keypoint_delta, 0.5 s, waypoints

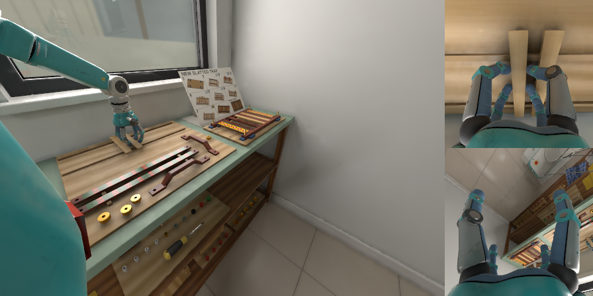R 291 -63 144, 0 100 0, -74 0 67, 126, tips 0 -73 123, 72 0 123, 0 72 123, -72 0 123. L -378 302 547, -1 100 -1, 6 0 -100, 38, tips 0 25 123, 26 0 123, 0 -26 124, -26 0 123. Base. Head 42 32. Camera 331, 0 53 85, 100 0 0

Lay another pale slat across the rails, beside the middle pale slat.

R500500500 L500500500499500521501500479t500490496i486500495m500516494r515500494 B500500500
